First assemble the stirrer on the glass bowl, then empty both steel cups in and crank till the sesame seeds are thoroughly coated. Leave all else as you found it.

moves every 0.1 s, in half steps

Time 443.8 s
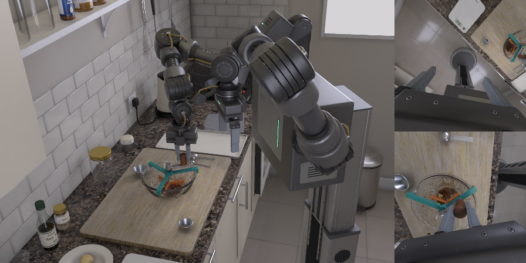C528 R475727608500600500599500486026e465630661 L512653514500600500480500598110e535579452

hold
hold
R503500488
R504500472
R500500452
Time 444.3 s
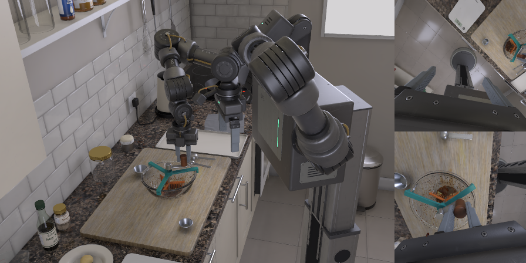C528 R475727605500600501599500485026e464630659 L512653514500600500480500598110e534579452

R489498435e477494436
R468498425e480492432
R446498427e483496438
R422500445e489502461
R408500472e495502484
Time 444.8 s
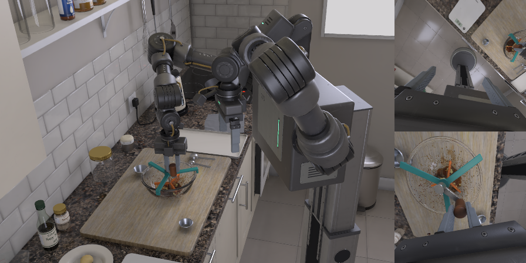C528 R466726590501600501599499486026e459629644 L512653513500600500480500598110e534579452

R401500504
R405498534
R423500562
R445500582
R474498594
